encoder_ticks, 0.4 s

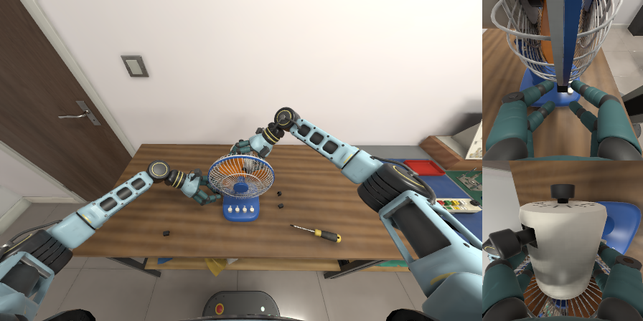R joints 69 24 -68 68 -76 76 -56, 539 -3 232, -14 65 -75, 0 -76 -65, 81, tips 19 -48 131, 19 49 131, -19 49 132, -19 -48 131. L joints 34 46 -50 90 106 -61 16, 467 100 132, -1 -80 -60, -100 1 0, 23, tips 19 19 131, 19 -20 131, -19 -20 131, -19 18 131. Torso joints 780. Base. Head 0 47. Camera 133 1 680, 68 0 -73, 0 -100 0
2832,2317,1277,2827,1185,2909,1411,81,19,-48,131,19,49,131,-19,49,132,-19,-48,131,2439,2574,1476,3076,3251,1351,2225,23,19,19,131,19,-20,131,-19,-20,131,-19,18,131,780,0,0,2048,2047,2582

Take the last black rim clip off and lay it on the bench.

2828,2318,1278,2827,1185,2905,1408,66,19,-4,121,19,-16,107,-19,-15,110,-19,16,108,2440,2573,1475,3075,3252,1350,2225,7,19,9,131,19,-12,131,-19,-12,131,-19,9,131,780,0,0,2048,2047,2582
